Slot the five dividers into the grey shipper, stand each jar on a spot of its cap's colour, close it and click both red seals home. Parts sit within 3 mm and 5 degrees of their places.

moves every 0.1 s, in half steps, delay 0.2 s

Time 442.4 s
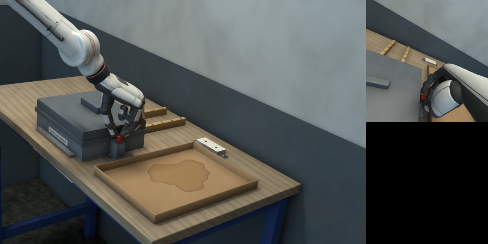C522 R473647591499600507594498535008t518549675i535584678m508573673r487561580l468559572e358530550

R490426463t502486501i499514500m501522503r499498509l502498508
R484440452t502485501i500514500m500519502r499499506l501500505
R485450446i500509500l500500504
R487468452m500506501r500500503l500500502
R491480467r500500503l501500502
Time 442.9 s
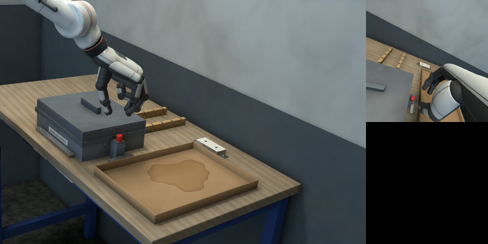C522 R470628582500600507594498535044t521534677i534600678m508599677r486557589l469557581e345529547

R495490484r500500503l501500502
Rr500500502l501499502
hold
hold
hold
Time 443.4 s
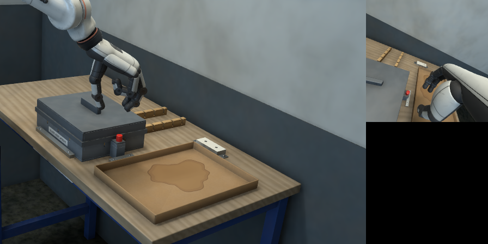C522 R469624576499600507594499535050t521531677i534602678m509602678r486557593l470556584e343530547

hold
hold
R499500498
hold
hold
